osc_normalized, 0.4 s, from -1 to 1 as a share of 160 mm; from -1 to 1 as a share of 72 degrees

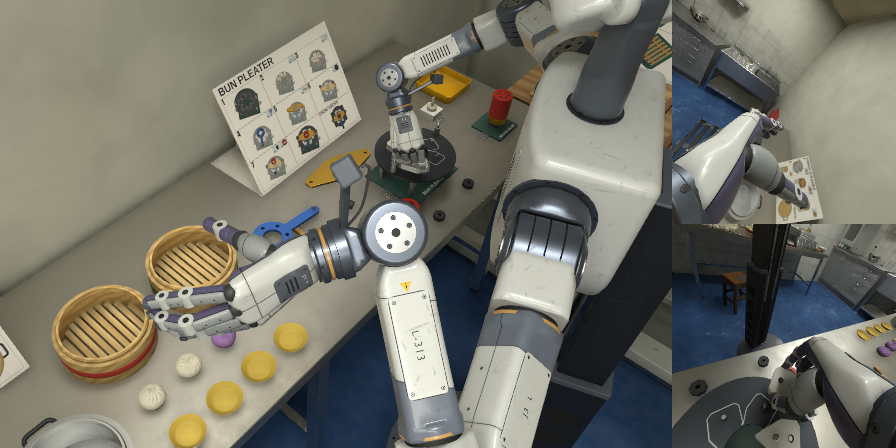R 335 -387 125, -31 -13 -94, -40 92 0, 24, tips 15 20 124, 15 72 125, 6 45 63, -10 42 56, -22 42 51. L 438 474 667, 98 -4 -22, -3 -100 4, 96, tips 15 12 123, 21 -106 124, 4 -106 125, -13 -107 122, -28 -104 102. Base. Camera 158 839 1220, 20 -64 -74, -94 -35 4

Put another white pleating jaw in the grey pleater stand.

[0.002, -0.575, 0.045, 0.003, 0.000, 0.146, 0.82, 0.000, 0.000, 0.000, 0.000, 0.000, 0.000, 0.000, 0.000, 0.000, 0.000, 0.000, 0.000, 0.000, 0.000, 0.000, 0.000, 0.000, 0.000, 0.000, 0.000, 0.000, -1.00, 0.000, 0.000, 0.000, 0.000, 0.000, 0.000, 0.000, 0.000, 0.000, 0.000, 0.000, 0.000, 0.000, 0.000, 0.000, 0.000, 0.000, 0.000]
